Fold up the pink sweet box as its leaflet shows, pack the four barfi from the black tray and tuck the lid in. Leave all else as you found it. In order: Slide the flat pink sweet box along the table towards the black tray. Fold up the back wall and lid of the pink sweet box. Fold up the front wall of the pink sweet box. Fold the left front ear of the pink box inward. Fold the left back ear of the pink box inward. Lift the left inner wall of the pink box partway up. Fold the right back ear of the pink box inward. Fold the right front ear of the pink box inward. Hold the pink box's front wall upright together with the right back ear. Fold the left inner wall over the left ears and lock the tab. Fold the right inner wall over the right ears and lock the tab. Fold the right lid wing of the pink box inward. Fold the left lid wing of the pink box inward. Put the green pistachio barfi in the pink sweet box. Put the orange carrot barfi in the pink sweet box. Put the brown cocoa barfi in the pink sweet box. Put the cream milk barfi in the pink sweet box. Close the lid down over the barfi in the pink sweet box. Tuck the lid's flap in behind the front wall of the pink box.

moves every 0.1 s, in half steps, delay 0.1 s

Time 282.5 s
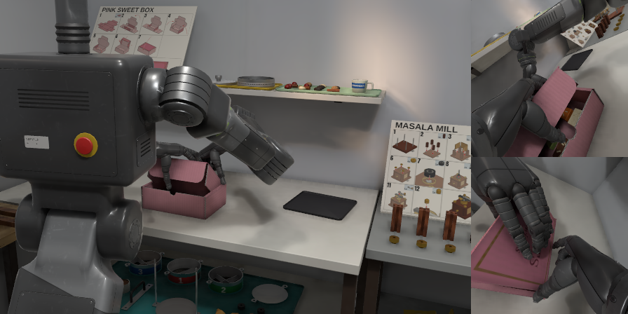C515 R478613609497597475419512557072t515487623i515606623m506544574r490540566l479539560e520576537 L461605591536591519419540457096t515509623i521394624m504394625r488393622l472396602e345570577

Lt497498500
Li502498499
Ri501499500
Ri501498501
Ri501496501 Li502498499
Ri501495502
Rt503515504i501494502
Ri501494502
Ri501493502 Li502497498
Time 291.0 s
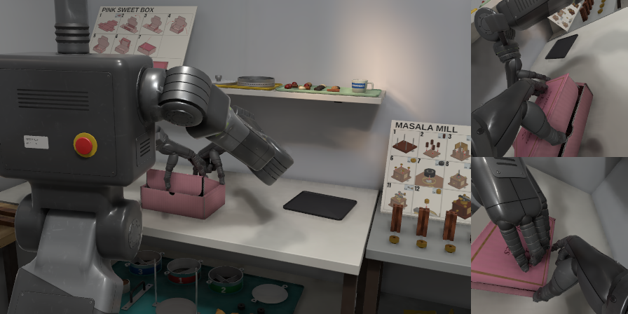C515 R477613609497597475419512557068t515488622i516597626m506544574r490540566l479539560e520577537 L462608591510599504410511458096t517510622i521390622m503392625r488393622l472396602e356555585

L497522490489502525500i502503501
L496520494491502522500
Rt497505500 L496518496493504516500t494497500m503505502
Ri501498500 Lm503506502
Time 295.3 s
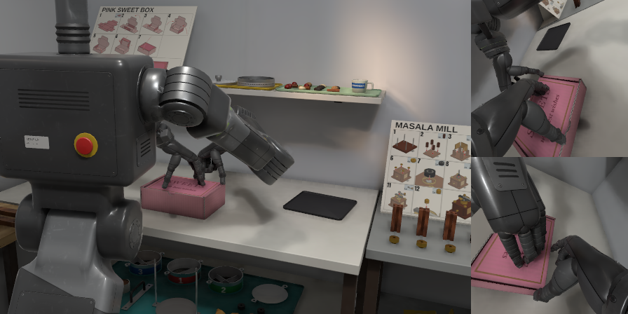C515 R479613610497597475419512557064t514491623i516595626m506544574r490540566l479539560e520576537 L461609589496600499409496458096t515512623i522394624m504398626r488393622l472396602e362550587

R514482507491522512500t502497501i499510498 L466452498500500498500m500495499
R512486507489528513500t503496501i499510498 L440456501500502496500
R512488505489530515500t503497500i499506498 L413460507502504496500e406470495
R512488503491528516500t502499500 L399466512502504496500
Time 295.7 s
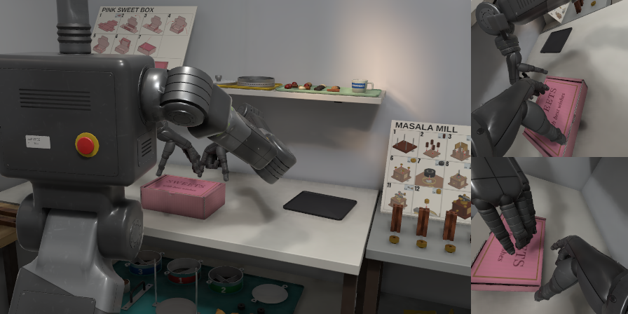C515 R482610611485594471427510567070t513489623i515604624m506544574r490540566l479539560e521576537 L455599590497600499409497459096t515512623i522394624m504394625r488393622l472396602e355545588

R516488497497524514500 L397470518502504496500
R519486489503518510500 L400476524
R528480470514512509500 L404480531500502498500
R539478446522508505500 L408484535500502500500
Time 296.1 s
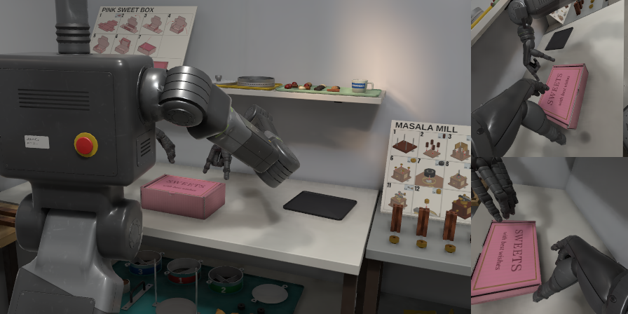C515 R484607611472592472438505579070t515488623i515601625m506544574r490540566l479539560e524577532 L435593593500600500408500461096t515512623i522394624m504394625r488393622l472396602e334540583

R550474425526508501500 L406486537500504500500
R553472409528508498500 L404490539e424478456
R549474405524506493500 L424494532e446484465
R543476406517504489500 L459496518
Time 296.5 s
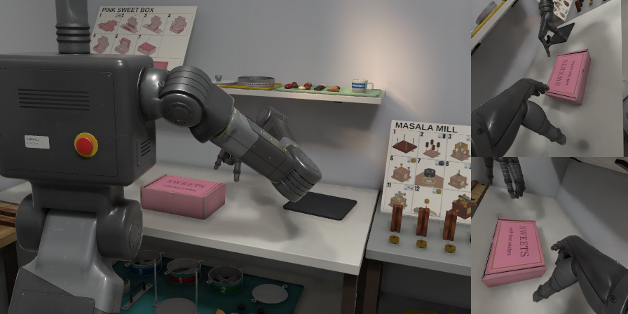C515 R494603598469595490444490582070t515488623i515601625m506544574r490540566l479539560e535578511 L416591601500600500407501463096t515512623i522394624m504394625r488393622l472396602e316537575

R537478410509508486500 L486498505
R533478408505512484500
R525480407503516484500
R515482413503516484500e514450403
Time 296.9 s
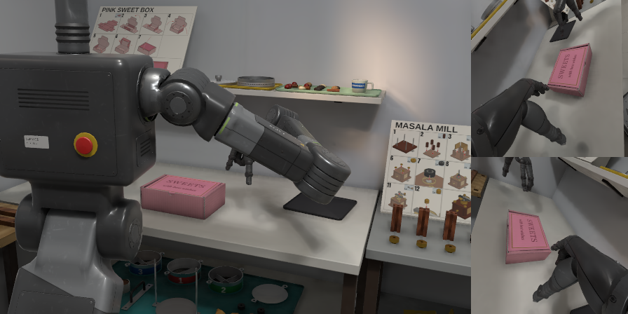C515 R502598580478598501447488584070t515488623i515601625m506544574r490540566l479539560e545568487 L410590604500600500407500463096t515512623i522394624m504394625r488393622l472396602e313536572

R510486424501516484500e487502419
R509494454e481522453
R505498482e489514481
hold
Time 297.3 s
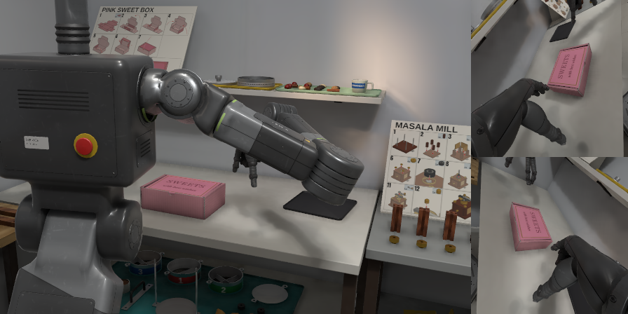C515 R505595565488599505455491589070t515488623i515601625m506544574r490540566l479539560e545564470 L410590603500600500407500463096t515512623i522394624m504394625r488393622l472396602e313537572

hold
hold
hold
hold
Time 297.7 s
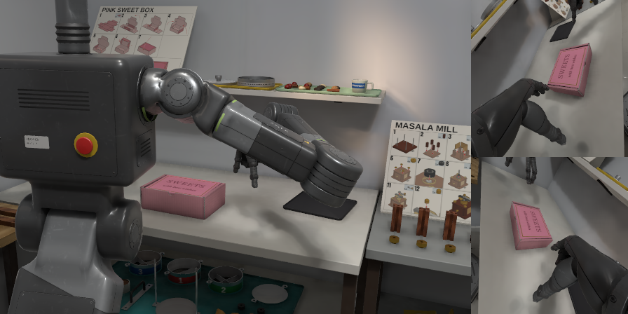C515 R506595565488599504455491589070t515488623i515601625m506544574r490540566l479539560e545565470 L410590604500600500407500463096t515512623i522394624m504394625r488393622l472396602e313536572

R498500500 L500500500
hold
hold
hold
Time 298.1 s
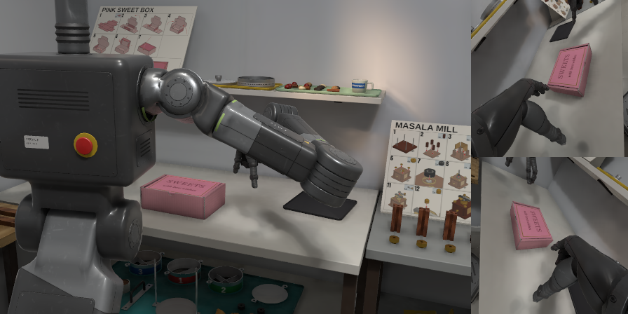C515 R506596565488599504455491589070t515488623i515601625m506544574r490540566l479539560e545565470 L410590604500600500407500463096t515512623i522394624m504394625r488393622l472396602e313537572

hold
hold
hold
hold
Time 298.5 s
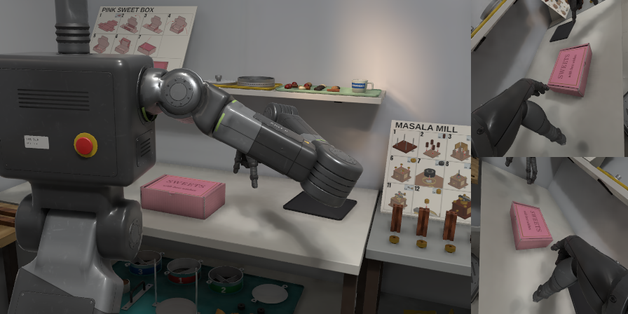C515 R506596565488599504455491589070t515488623i515601625m506544574r490540566l479539560e545565470 L410590604500600500407500463096t515512623i522394624m504394625r488393622l472396602e313537572

hold
hold
hold
hold
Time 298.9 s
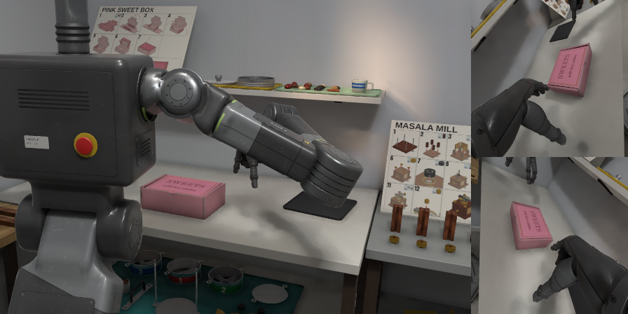C515 R506596565488599504455491589070t515488623i515601625m506544574r490540566l479539560e545565470 L410590604500600500407500463096t515512623i522394624m504394625r488393622l472396602e313537572

done
